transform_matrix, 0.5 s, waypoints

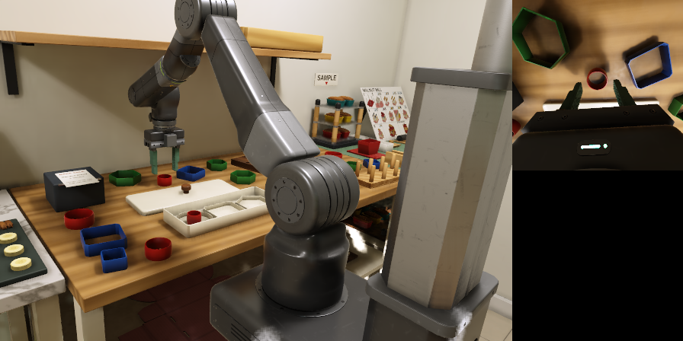R 690 -77 912, 0 0 -100, -1 -100 0, 58. Base. Camera -305 473 1270, 70 -65 -30, -67 -74 6
matrix: 1.000 -0.014 -0.002 0.690 -0.014 -1.000 0.001 -0.077 -0.002 -0.001 -1.000 0.912; gripper: 0.058
base: 0.000 0.000 0.000

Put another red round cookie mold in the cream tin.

matrix: 1.000 -0.014 -0.002 0.692 -0.014 -1.000 0.000 -0.076 -0.002 0.000 -1.000 0.888
